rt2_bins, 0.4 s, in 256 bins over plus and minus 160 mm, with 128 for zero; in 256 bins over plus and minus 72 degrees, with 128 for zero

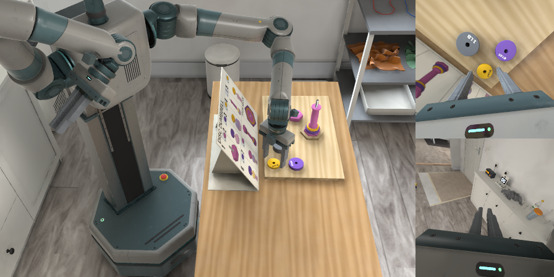R 360 -323 535, -3 -85 -52, -99 -6 16, 14. L 569 332 46, 0 0 -100, 100 8 0, 70. Base. Camera 1234 -529 1290, -54 44 -72, 67 74 -5

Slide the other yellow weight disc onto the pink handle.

0 128 128 128 128 128 128 228 128 128 121 128 128 128 115 128 128 128
